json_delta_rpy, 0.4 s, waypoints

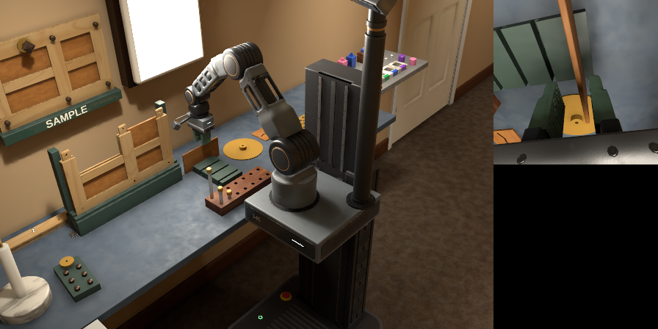R 21 -491 938, 0 0 -100, 1 -100 0, 30. Base. Camera 1062 884 1964, -56 -61 -56, -71 70 -5

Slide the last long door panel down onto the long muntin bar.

{"arm": {"position": {"x": 11.9, "y": -3.3, "z": -29.0}, "rotation": {"roll": -0.2, "pitch": -0.7, "yaw": 0.0}}}
